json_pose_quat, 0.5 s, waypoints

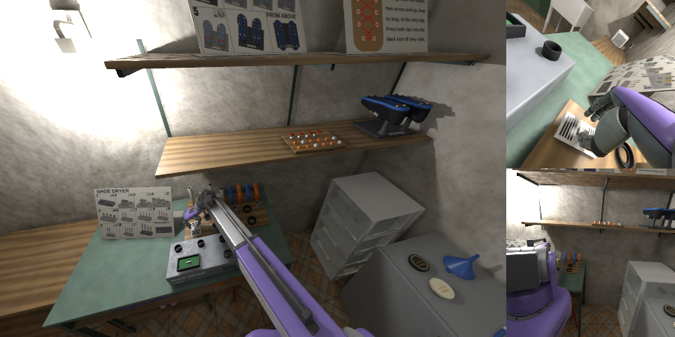R 619 537 66, 0 0 -100, -24 97 0, 28, tips 15 26 122, 24 69 123, 6 69 123, -9 31 79, -18 32 70. Base. Camera 43 176 922, 80 2 -60, 3 -100 0
{"arm": {"position": [0.619, 0.537, 0.066], "rotation": [0.001, 0.121, -0.993, 0.000], "gripper": 0.028, "thumb": [0.015, 0.026, 0.122], "index": [0.024, 0.069, 0.123], "middle": [0.006, 0.069, 0.123], "ring": [-0.009, 0.031, 0.079], "little": [-0.018, 0.032, 0.070]}, "base": [0.000, 0.000, 0.000]}

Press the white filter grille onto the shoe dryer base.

{"arm": {"position": [0.632, 0.540, 0.058], "rotation": [0.002, 0.167, -0.986, 0.000], "thumb": [0.015, 0.025, 0.122], "middle": [0.006, 0.070, 0.123], "ring": [-0.009, 0.031, 0.078]}}
